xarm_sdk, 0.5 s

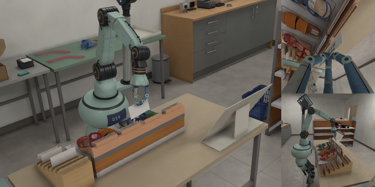R 451 -111 293, 12 -23 -97, 99 2 12, 0, tips 0 -7 147, 6 5 146, -6 5 146. Base. Camera 1659 -1024 1049, -72 55 -42, 63 77 -6
arm.set_servo_cartesian([451.3, -111.4, 293.3, 172.9, 13.2, 89.4])
arm.set_gripper_position(0)
arm.move_thumb(0.0, -6.7, 147.0)
arm.move_index(5.6, 4.6, 145.8)
arm.move_middle(-5.8, 4.7, 145.7)
base.move(0.0, 0.0, 0.0)

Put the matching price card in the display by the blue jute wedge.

arm.set_servo_cartesian([446.2, -33.2, 239.8, 179.8, 18.0, 90.1])
arm.set_gripper_position(60)
arm.move_thumb(0.0, 12.3, 136.0)
arm.move_index(-8.4, -10.4, 133.8)
arm.move_middle(9.8, -9.6, 133.2)
base.move(-0.1, -0.1, 0.0)
